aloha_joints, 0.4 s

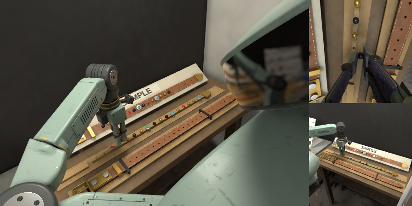R joints -66 107 75 115 68 96 32, 643 36 54, 1 0 -100, -99 -11 -1, 11. Torso joints 580. Base. Camera 139 205 576, 67 -44 -60, -60 -80 -8
[-1.150, 1.865, 1.302, 1.999, 1.193, 1.674, 0.552, 0.09, 0.580, 0.000, 0.000, 0.000]

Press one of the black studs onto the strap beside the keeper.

[-1.336, 1.883, 1.224, 2.224, 1.112, 1.639, 0.272, 0.00, 0.580, 0.000, 0.000, 0.000]
